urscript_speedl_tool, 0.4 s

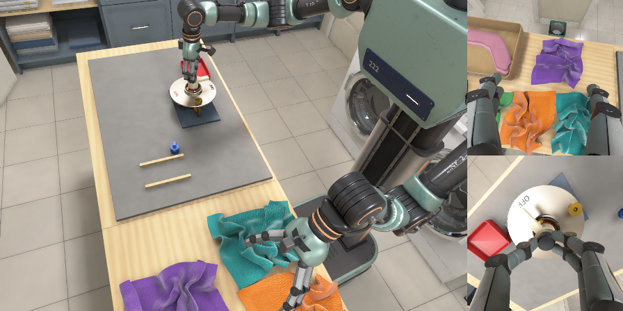R -92 769 983, 0 100 0, -25 0 -97, 18, tips 0 -19 146, 12 17 146, -12 17 147. L 116 654 229, -52 82 -26, -45 0 89, 126, tips 0 75 145, 12 -74 147, -12 -74 147. Base. Camera 933, 6 78 62, 100 -7 0

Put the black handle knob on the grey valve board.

speedl(in_tool([0.001, 0.000, -0.002, 0.00, 0.00, -2.01]), a=5) # right
rq_move(247) # right
set_thumb([0.000, -0.003, 0.001]) # right
set_index([0.000, 0.003, 0.001]) # right
set_middle([0.000, 0.003, 0.001]) # right
speedl(in_tool([0.000, 0.000, 0.000, 0.00, 0.00, 0.00]), a=5) # left
rq_move(0) # left
set_thumb([0.000, 0.000, 0.000]) # left
set_index([0.000, 0.000, 0.000]) # left
set_middle([0.000, 0.000, 0.000]) # left
set_base([0.000, 0.000, 0.000])
